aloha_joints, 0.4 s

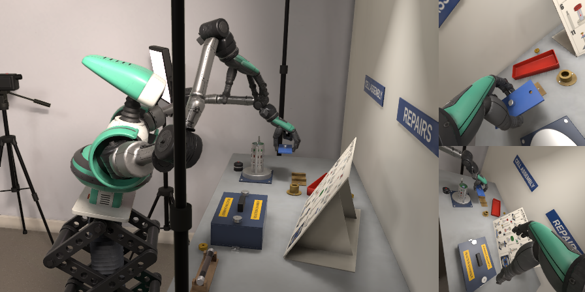R joints 126 51 -48 90 -84 115 -159, 435 -244 423, 0 -1 -100, 91 42 0, 96, tips 15 -12 123, 21 106 124, 4 106 125, -13 107 122, -28 104 102. L joints 123 42 -107 75 92 -54 21, 697 207 135, 4 -1 -100, -97 26 -4, 53, tips 15 -11 124, 24 -79 125, 7 -79 126, -10 -41 59, -21 -40 54. Torso joints 173. Base. Camera 253 -1455 629, 9 96 -28, 100 -9 1
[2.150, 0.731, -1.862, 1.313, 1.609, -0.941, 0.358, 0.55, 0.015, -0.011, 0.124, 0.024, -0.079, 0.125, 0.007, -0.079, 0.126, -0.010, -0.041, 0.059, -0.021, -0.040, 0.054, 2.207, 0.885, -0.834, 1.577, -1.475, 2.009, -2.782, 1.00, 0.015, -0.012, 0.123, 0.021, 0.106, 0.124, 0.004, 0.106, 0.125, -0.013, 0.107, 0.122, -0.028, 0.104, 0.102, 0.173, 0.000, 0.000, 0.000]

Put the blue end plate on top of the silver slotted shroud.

[2.293, 0.874, -1.853, 1.518, 1.625, -1.065, 0.407, 0.40, 0.016, -0.018, 0.124, 0.024, -0.076, 0.125, 0.007, -0.076, 0.125, -0.011, -0.041, 0.059, -0.021, -0.040, 0.054, 2.202, 0.888, -0.835, 1.581, -1.475, 2.006, -2.783, 1.00, 0.015, -0.012, 0.123, 0.021, 0.106, 0.124, 0.004, 0.106, 0.125, -0.013, 0.107, 0.122, -0.028, 0.104, 0.102, 0.174, 0.000, 0.000, 0.000]
